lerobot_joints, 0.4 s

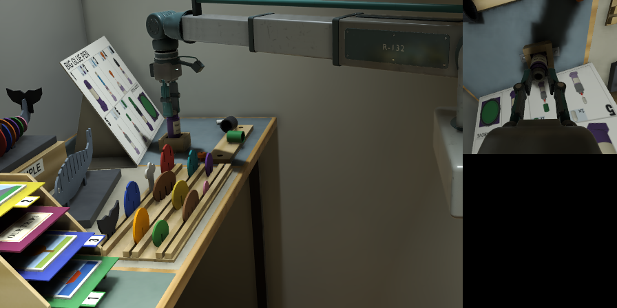R joints 31 91 211 211 1 -91 -21, 808 -453 115, 1 0 -100, 17 98 1, 29. Torso joints 681. Base. Camera 259 1172 540, 22 -92 -32, -98 -21 -7
{"j1.pos": 31.0, "j2.pos": 91.0, "j3.pos": 210.7, "j4.pos": 210.7, "j5.pos": 0.5, "j6.pos": -90.5, "j7.pos": -21.0, "grip.pos": 31, "t1.pos": 681.3, "forward.pos": 0.0, "left.pos": 0.0, "turn_left.pos": 0.0}

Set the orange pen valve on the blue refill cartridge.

{"j1.pos": 31.0, "j2.pos": 91.5, "j3.pos": 210.3, "j4.pos": 210.3, "j5.pos": 0.6, "j6.pos": -91.0, "j7.pos": -20.9, "grip.pos": 40, "t1.pos": 681.3, "forward.pos": 0.0, "left.pos": 0.2, "turn_left.pos": 0.0}
